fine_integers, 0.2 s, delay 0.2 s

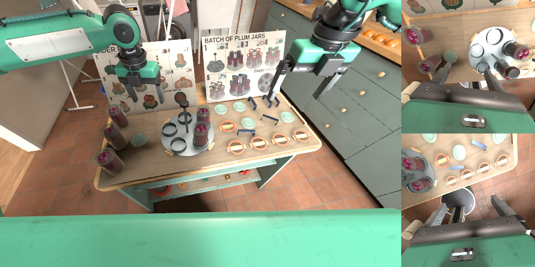R 434 -251 296, 0 0 -100, 0 -100 0, 110. L 532 168 207, 0 -1 -100, -9 -100 1, 82. Camera 129 -2 540, 60 -1 -80, -2 -100 0
43369,-25128,29598,-31399,2,29,11000,53183,16807,20726,31325,-1393,2,8231

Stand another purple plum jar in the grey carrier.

43355,-25071,29594,-31411,1,19,11000,51390,25855,17895,31377,-1348,-17,8231
